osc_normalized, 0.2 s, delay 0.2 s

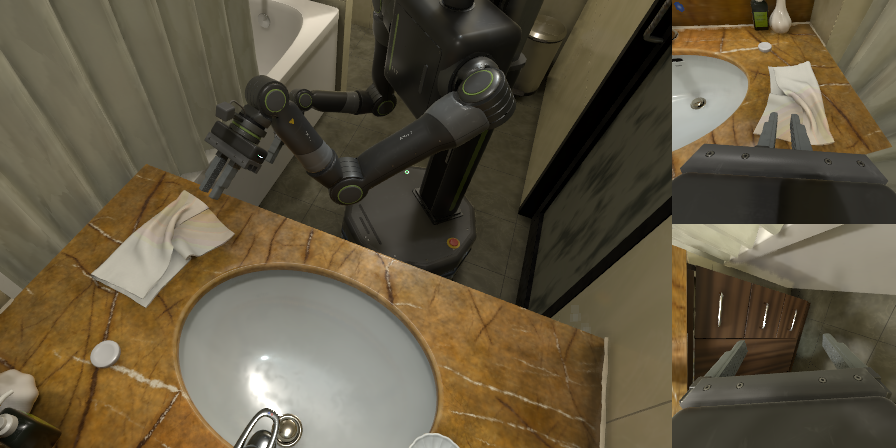R 493 -150 569, 67 47 -57, -19 -63 -75, 110. L 688 213 900, 71 38 -59, 48 -88 0, 18. Camera 679 778 1527, -25 -53 -81, -93 37 4

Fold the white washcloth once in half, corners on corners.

[0.000, 0.000, 0.000, 0.000, 0.000, 0.000, -1.00, -0.002, -0.002, 0.004, 0.000, 0.000, 0.000, 0.67]
